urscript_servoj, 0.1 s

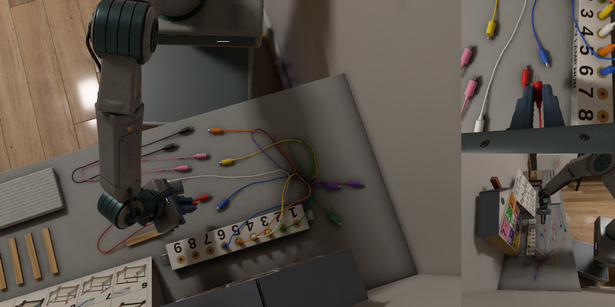R joints 4 45 -3 92 -142 -61 29, 591 58 79, -12 52 -84, 87 46 16, 10. Torso joints 489. Camera 726 166 1309, -21 -1 -98, -3 100 -1
servoj([0.0698, 0.7909, -0.0491, 1.6095, -2.4792, -1.0609, 0.5097])
rq_move(231)
set_torso([0.489])

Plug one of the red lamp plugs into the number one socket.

servoj([0.0564, 0.6372, 0.0409, 1.7611, -2.5053, -0.8814, 0.2962])
rq_move(255)
